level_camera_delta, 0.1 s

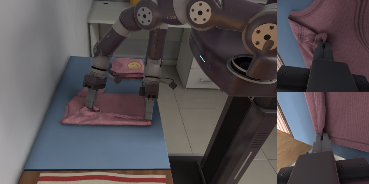R 82 589 619, -4 77 -64, -5 64 77, 4. L -155 586 669, -21 88 -42, 39 47 79, 4. Base. Camera 1391, 4 60 80, 100 -7 0

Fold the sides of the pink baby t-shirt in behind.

R500501499500500500496 L500500500500500500501 B500500500
